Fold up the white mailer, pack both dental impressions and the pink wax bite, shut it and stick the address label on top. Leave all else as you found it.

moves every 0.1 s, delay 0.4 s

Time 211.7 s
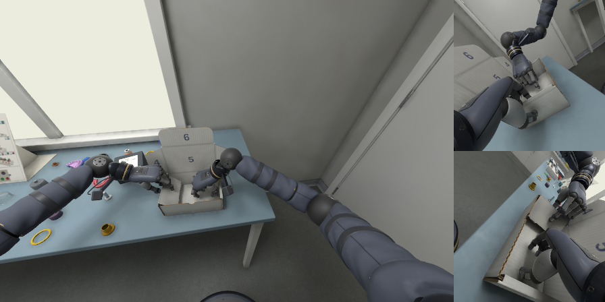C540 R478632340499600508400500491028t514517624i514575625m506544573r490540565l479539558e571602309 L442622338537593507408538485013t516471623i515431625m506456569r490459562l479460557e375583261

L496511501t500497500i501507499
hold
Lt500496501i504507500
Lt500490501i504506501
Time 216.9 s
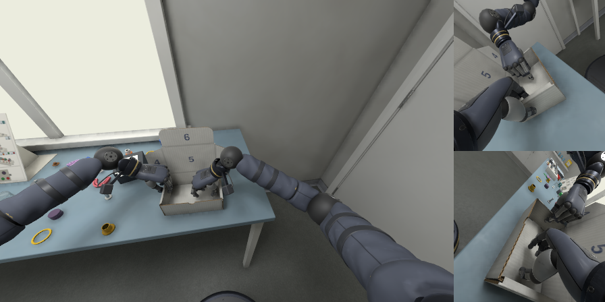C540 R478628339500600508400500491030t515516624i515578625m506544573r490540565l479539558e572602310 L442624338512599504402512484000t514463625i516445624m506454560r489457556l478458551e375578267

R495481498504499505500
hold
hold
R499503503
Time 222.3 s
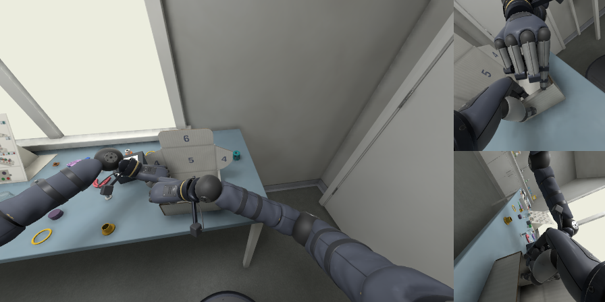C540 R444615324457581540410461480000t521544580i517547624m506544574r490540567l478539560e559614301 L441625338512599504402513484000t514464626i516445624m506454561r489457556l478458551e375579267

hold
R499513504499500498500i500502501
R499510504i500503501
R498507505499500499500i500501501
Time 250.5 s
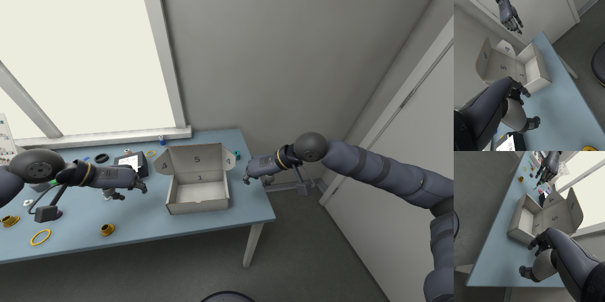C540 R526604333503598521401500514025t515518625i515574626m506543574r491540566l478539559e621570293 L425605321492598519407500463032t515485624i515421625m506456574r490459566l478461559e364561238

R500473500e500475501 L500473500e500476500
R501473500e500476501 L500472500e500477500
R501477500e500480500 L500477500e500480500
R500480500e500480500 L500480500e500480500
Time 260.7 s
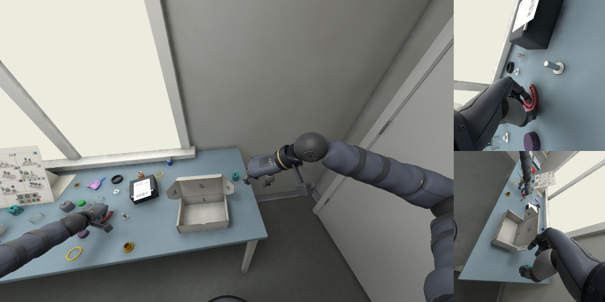C540 R526604333503598521401500514025t515518625i515574626m506543574r491540566l478539559e621569293 L353676332459591499501500400006t515469625i516440626m506456574r490459566l479461560e370583244

Lt501489497i502511496m500500497r500500497l501499497
Lm500500497r500500497
Lm500500497l500500498
Lm500500497r500500497l500500498
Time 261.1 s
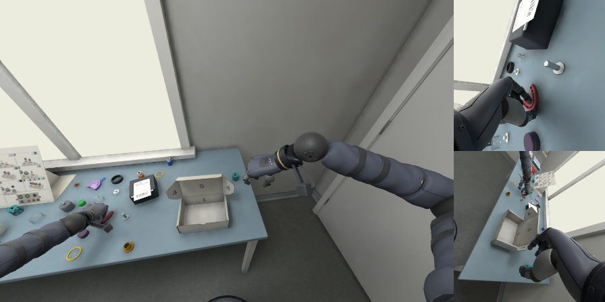C540 R526604333503598521401500514025t515518625i515574626m506543574r491540566l478539559e621569293 L353676332459591499501500400004t515468624i516442625m506456572r490459564l479461558e370583244

L500499500
L500488500m500500497r500499497l500499498
L500474501t501491497i501509497m500500497l500499498
L500460501t501494499i500506499m500500497
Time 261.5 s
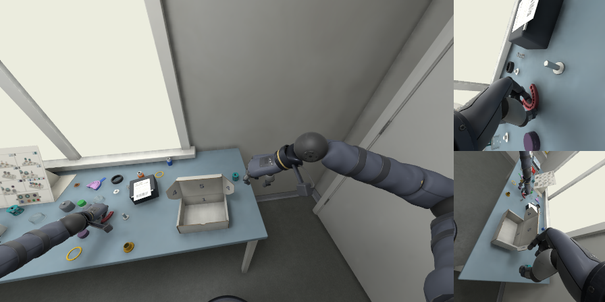C540 R526604333503598521401500514025t515518625i515574626m506543574r491540566l478539559e621569293 L353676332459591499501499400004t515468624i516442625m506456568r490460560l479460554e370583244

L500452500t501496499i500505499m500500499r499499499
L500447500m500500501r499499500l500500501
L500450500m500500502r500500501
L500469500t501495499
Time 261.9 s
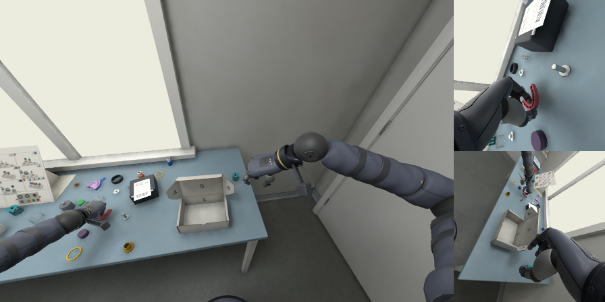C540 R526604333503598520401500514025t515518625i515574626m506543574r491540566l478539559e621569293 L353666332459591499501499400004t515468624i516441625m507456564r490459558l479459552e368578241

L500489500r500500501l501500501
Lm500500501
hold
hold
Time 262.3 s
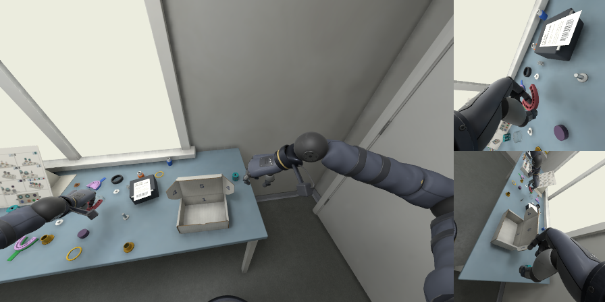C540 R526604333503598521401500514025t515518625i515574626m506543574r491540566l478539559e621569293 L353648332459591499501500400005t515468624i516441626m507456565r490458558l478459553e365570237

hold
L522500497
L543501494500501500500
L554501493500502500500
L553500493500503500500t501493498i501507498
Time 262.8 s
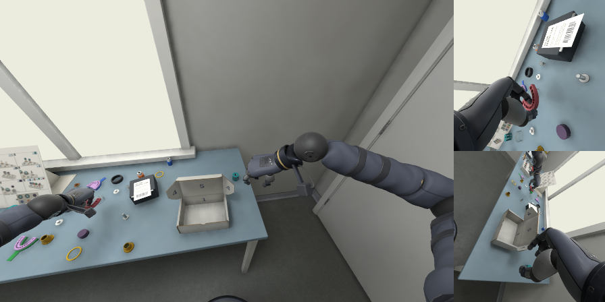C540 R526604333503598520401500514025t515518625i515574626m506543574r491540566l478539559e621569293 L353647332459591499501499400005t515468624i516441626m507456566r490458559l479459553e365568236

L553501492500503500500t501492498i501508497m500500499r500499499l500500499e502506508
L552501492500502500500t501491498i502509497m500499498r500499498
L552500493500502500500t501490497i502510496m500500497l500499498
L553501493499502500500t501488497i502511497m500499498r500499498
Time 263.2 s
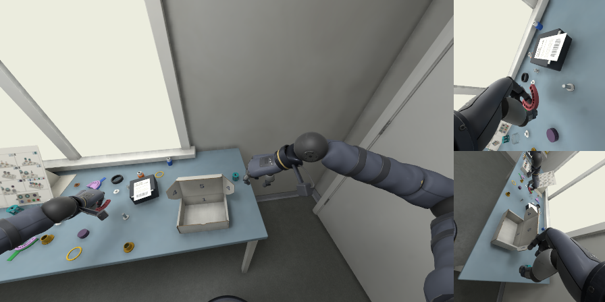C540 R526604333503598520401500514025t515518625i515574626m506543574r491540566l478539559e621569293 L367647331459591500499500400005t515468624i516441626m507456567r490458559l479459553e365569236

L553501493500502500500m500500498
L552501492500502500500t501492498i501507498
L552501492500503500500t501496499i500505498m500500501
L552500493499503500500m500500502r500501501l500501501
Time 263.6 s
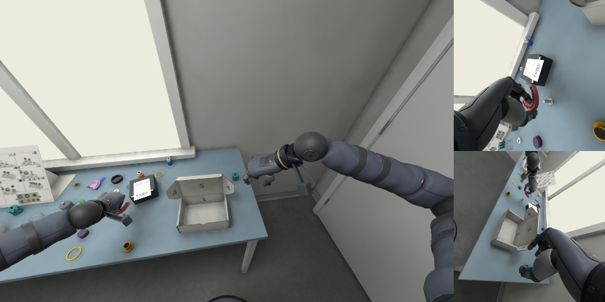C540 R526604333503598520401500514025t515518625i515574626m506543574r491540566l478539559e621569293 L390647328459591502496500400004t515468624i516442625m507455565r490457557l478459552e366573240

L552501495499502500500m500500503r500501502l501501502e519524527
L551502499500503500500e523524530
L550502506500504500500e526524531
L548503512500504500500e530523531
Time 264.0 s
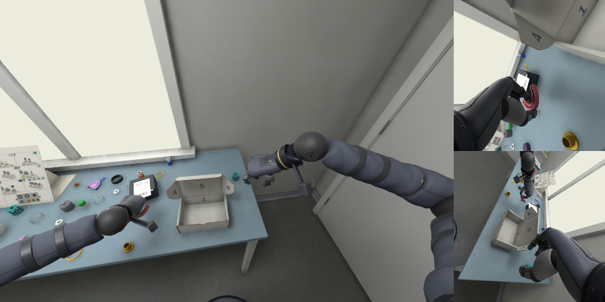C540 R526604333503598521401500514025t515518625i515574626m506543574r491540566l478539559e621569293 L412647325459591503492500400004t515468624i516441626m507455563r490457556l478458551e370582248

L546503519500505500500e532519532
L544504524500506500500
L542506527500505500500
L538511526500505500500
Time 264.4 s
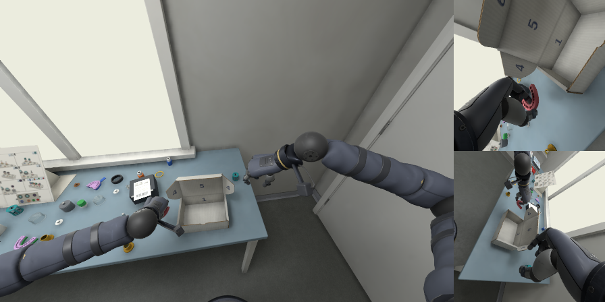C540 R526604333503598520401500514025t515518625i515574626m506543574r491540566l478539559e621569293 L434648325459591504488499401005t516468624i516441625m507455566r490458558l479459553e380593260

L525524520i501506498m500501501r500500501
L511538513500502499500t500493498i501507498m500501500e515512503
L502546507t500492498i501508498m500500499r500500499e510512497
L498544505t501491497i502509497m500499498r500500498l500500499e509512494
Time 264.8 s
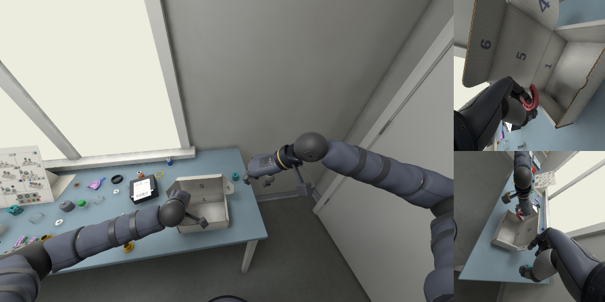C540 R526604333503598521401500514025t515518625i515574626m506543574r491540566l478539559e621569293 L453650335459591507481499402005t516468624i516441625m507455566r490458559l479459553e394600273

L499536501501500500500t502490497i502511496m500499498l500499498e508511494
L499525500t502489497i502512496m500499498r499499498
L500513499t501491497i501509497
Lt500494498i500505498
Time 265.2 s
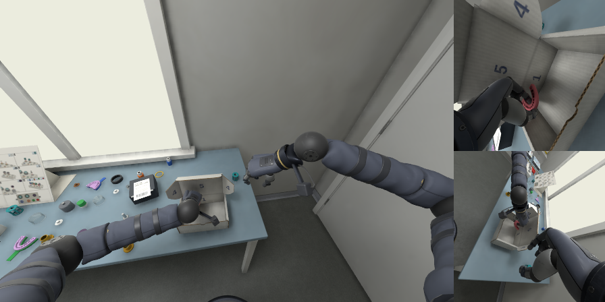C540 R526604333503598521401500514025t515518625i515574626m506543574r491540566l478539559e621569293 L459664342460591508477499403004t515468624i516441626m507456566r490458559l479459553e402605277

Lt501492498i501506498m500501500
Lt501491498i501507498
Lt501493498i501506498
Lt500497499i500502499m500499500
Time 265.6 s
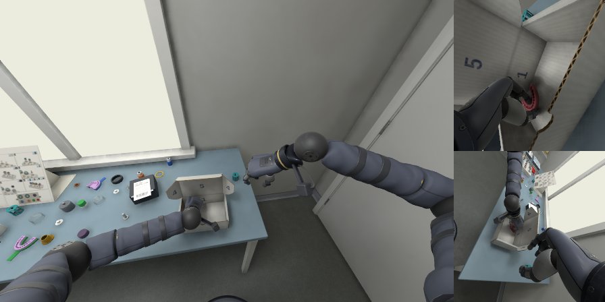C540 R526604333503598521401500514025t515518625i515574626m506543574r491540566l478539559e621569293 L459675343460591509477500403005t515468624i516443625m507455564r490457557l478458551e405609275

Lt500501500i500499500
Lt500502500i500498500
Lt500503500i499496500
Lt500504500i499495500
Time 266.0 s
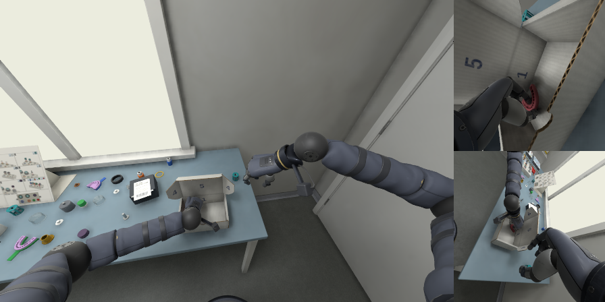C540 R526604333503598521401500514025t515518625i515574626m506543574r491540566l478539559e621569293 L459675343460591509477500403005t515469624i516442625m507455564r490457557l478458551e405609275

Lt501504500i500494500
Lt501505500i499494501
hold
Li499495502
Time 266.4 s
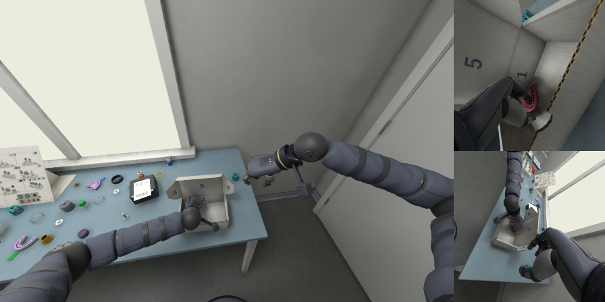C540 R526604333503598521401500514025t515518625i515574626m506543574r491540566l478539559e621569293 L459675343460591509477500403008t515471624i516441624m507454564r490457557l478458551e405609275

L499499500t501503500
L499487500t501502501
L499471499t501498500
L500457497t500497500m500500502r500502503l500500502
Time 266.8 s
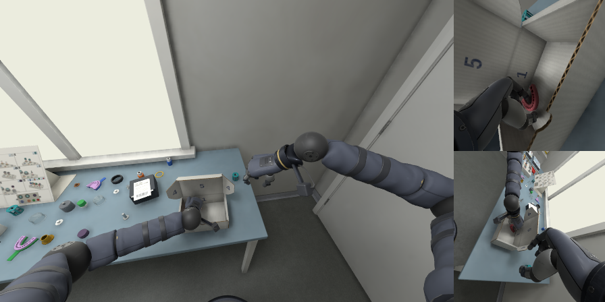C540 R526604333503598521401500514025t515518625i515574626m506543574r491540566l478539559e621569293 L459675343460591509477500403013t515474624i515438624m507454564r490457557l478458551e405609275

L500452494i500500499m500502506r500501503l501502505e487483507
L497457491499503499500m499501504r500502507l500501503
L492467490498507499500m499501507l501502505
L484482489498512498500r500501505
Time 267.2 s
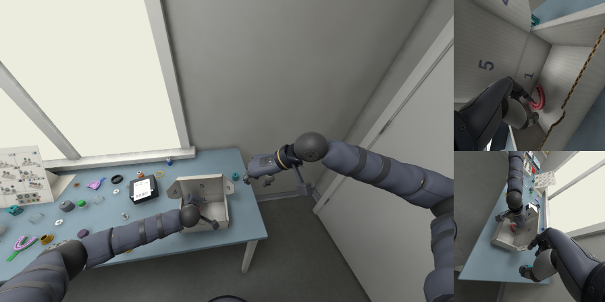C540 R526604333503598520401500514025t515518625i515574626m506543574r491540566l478539559e621569292 L459667342460591509477500403016t516475624i515434626m507454564r490457557l478458551e404608275

L479493488498515498500m500501504r500500502
L477497488497517497500m500500502r500500502l500500502
L477498488497517497500m500500502
L477498488497517497500
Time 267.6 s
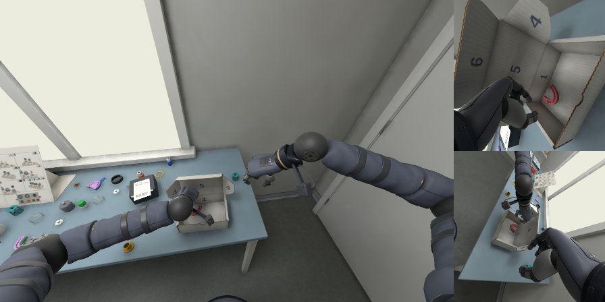C540 R526604333503598520401500514025t515518625i515574626m506543574r491540566l478539559e621569293 L457651338462592511470499404014t516474624i515434625m506456571r490460564l479460557e396601276

L477499488497518497500
L477498488497518496500
L477498488497517496500
L477498489497517497500
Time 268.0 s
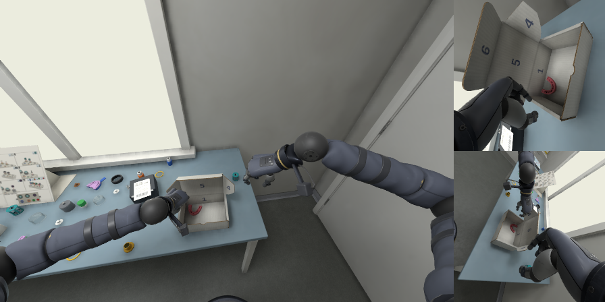C540 R526604333503598521401500514025t515518625i515574626m506543574r491540566l478539559e621569293 L448650333469594516448497415014t516474624i515433625m506457574r490460566l479461559e383592267

L477498489497517497500
L477498489497517497500
L476498489497517497500
L476498489497518497500
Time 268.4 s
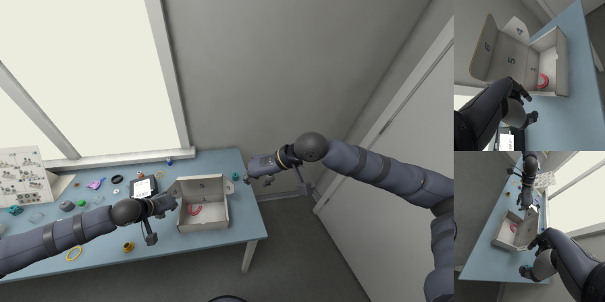C540 R526604333503598520401500514025t515518625i515574626m506543574r491540566l478539559e621569293 L439649328478596519428497431014t516474624i515433625m506457574r490460566l479461560e373581256

L478498490497517497500
L487499494498510497500
L497500497499504499500
L501500499
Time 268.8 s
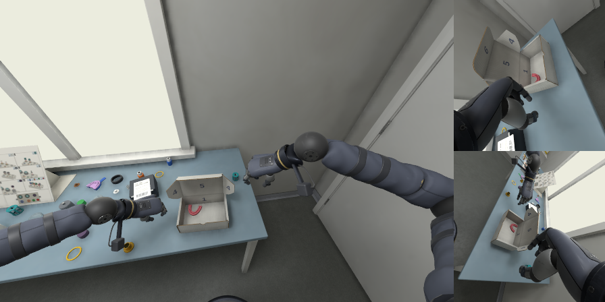C540 R526604333503598521401500514025t515518625i515574626m506543574r491540566l478539559e621569293 L428648323488597520411498454014t516474624i515433625m506457574r490460566l479461560e367569247

hold
hold
hold
B500500502
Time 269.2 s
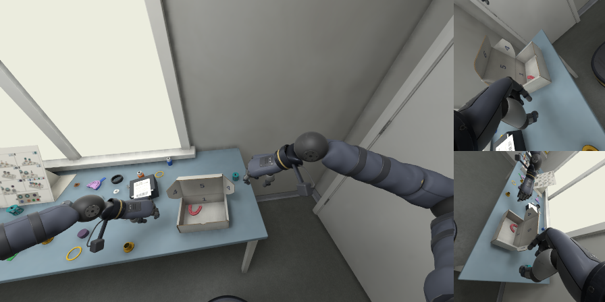C540 R526604333503598521401500514025t515518625i515574626m506543574r491540566l478539559e621569293 L425648321491598519407499463014t516474624i515433625m506457574r490460566l479461560e366568245

B500500506
B500500514
B500500522
L499500499 B500500529
B500500536
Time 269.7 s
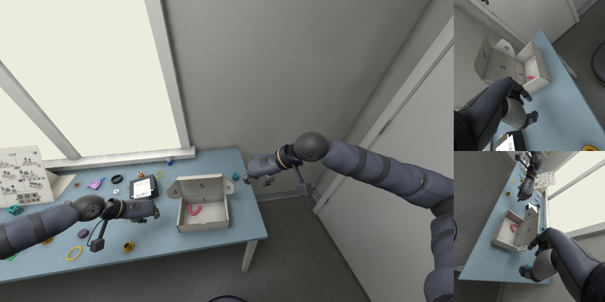C540 R526604333503598521401500514025t515518625i515574626m506543574r491540566l478539559e621569293 L425648321491598519407499463014t516474624i515433625m506457574r490460566l479461560e366568245

R499500500 L499500499 B500500543
R499500500 B500500549
B500500554
L499500500 B500500560
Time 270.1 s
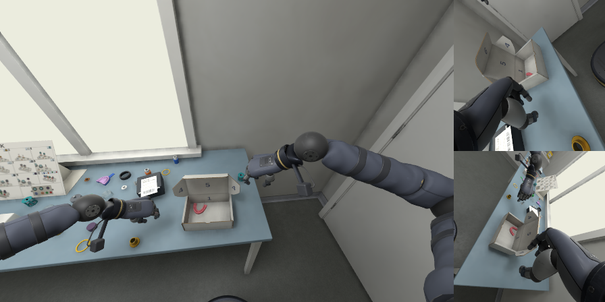C540 R526604333503598521401500514025t515518625i515574626m506543574r491540566l478539559e620569294 L425648321491598519407499463014t516474624i515433625m506457574r490460566l479461560e366568243

B500500566
R499499500500499500500 L499500499 B500500570
B500500574
B500500577
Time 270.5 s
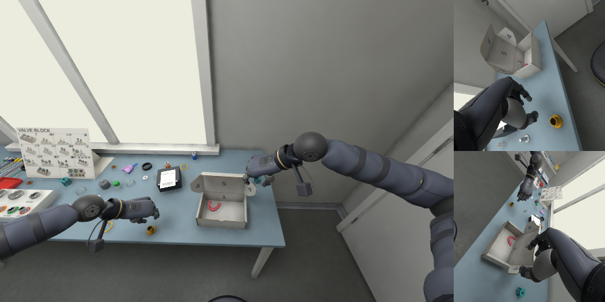C540 R526604333503598520401500514025t515518625i515574626m506543574r491540566l478539559e621569293 L425648321491598519407499463014t516474624i515433625m506457574r490460566l479461560e366568245

R500500499 B500500581
B500500583
B500500585
B500500586
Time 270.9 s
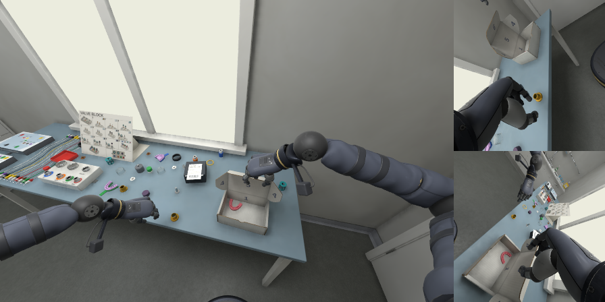C540 R526604333503598520401500513025t515518625i515574626m506543574r491540566l478539559e619569296 L424648321491598519407499463014t516474624i515433625m506457574r490460566l479461560e365568240

B500500587
R500500500 B500500587
B500500586
B500500584
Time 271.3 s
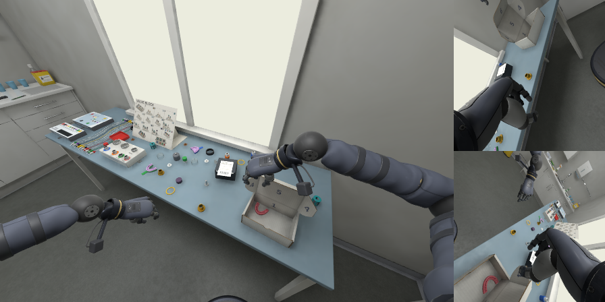C540 R526604333503598520401500513025t515518625i515574626m506543574r491540566l478539559e621569293 L424648321491598519407499463014t516474624i515433625m506457574r490460566l479461560e366568244

B500500582
B500500579
B500500576
B500500572
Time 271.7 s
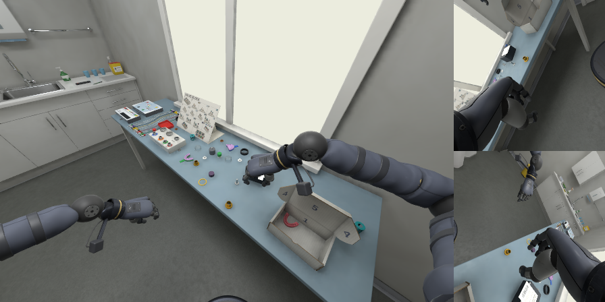C540 R526604333503598520401500513025t515518625i515574626m506543574r491540566l478539559e621569293 L424648321491598519407499463014t516474624i515433625m506457574r490460566l479461560e366568244

B500500567
B500500562
B500500557
B500500552
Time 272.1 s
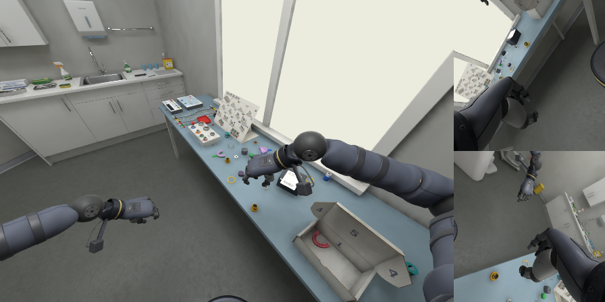C540 R526604333503598520401500513025t515518625i515574626m506543574r491540566l478539559e621569293 L424648321491598519407499463014t516474624i515433625m506457574r490460566l479461560e366568244

B500500545
R501500499 L501500500 B500500538
L501500501 B500500531
B500500525
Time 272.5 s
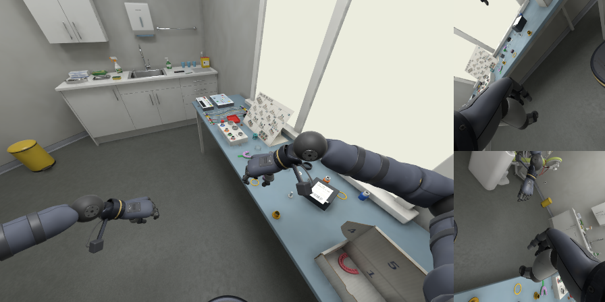C540 R526604333503598520401500513025t515518625i515574626m506543574r491540566l478539559e621569293 L424648321492598519407499463014t516474624i515433625m506457574r490460566l479461560e366568244

R501500500 B500500518
R502500500500501500500 L501500500 B500500510
B502500503
B508500500
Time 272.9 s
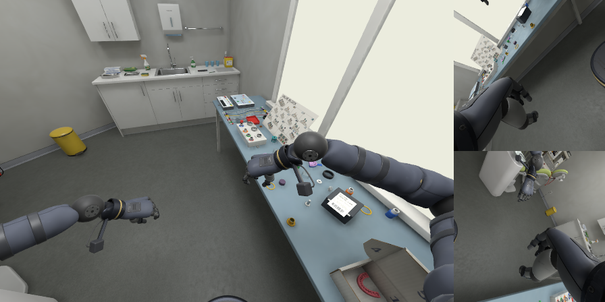C540 R526604333503598520401500513025t515518625i515574626m506543574r491540566l478539559e621569293 L425648321492598519407499463014t516474624i515433625m506457574r490460566l479461560e366568245

B517500499
B528500500
B538500500
B547500500
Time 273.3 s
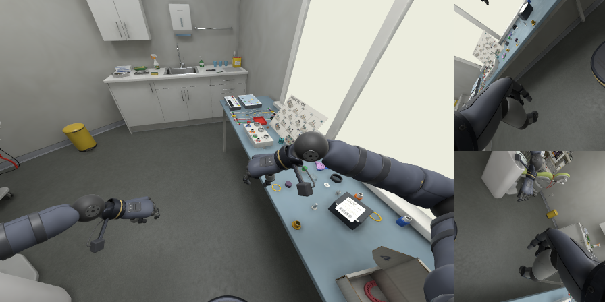C540 R526604333503598521401500514025t515518625i515574626m506543574r491540566l478539559e621569294 L425648321491598519407499463014t516474624i515433625m506457574r490460566l479461560e366568246

R499501503 B554500500
B560500500
L500500501 B565500500
B568500500
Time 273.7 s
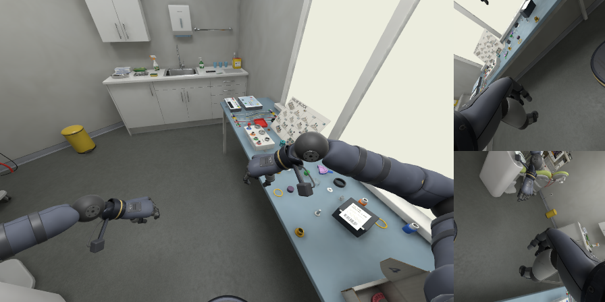C540 R526604334503598521401500514025t515518625i515574626m506543574r491540566l478539559e621569294 L425647321491598519407499463014t516474624i515433625m506457574r490460566l479461560e366568246

B569500500
B569500500
B567500500
B564500500
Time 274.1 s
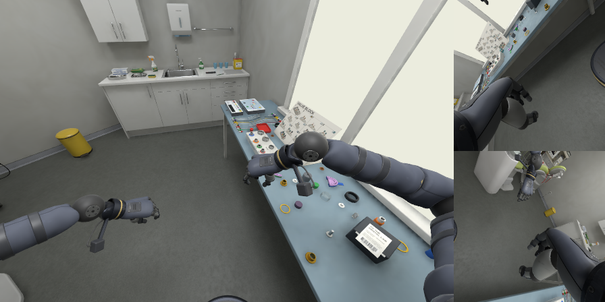C540 R526604333503598521401500514025t515518625i515574626m506543574r491540566l478539559e621569293 L425648321491598519407499463014t516474624i515433625m506457574r490460566l479461560e366568245

B558500500
B551500500
B543500500
B535500500
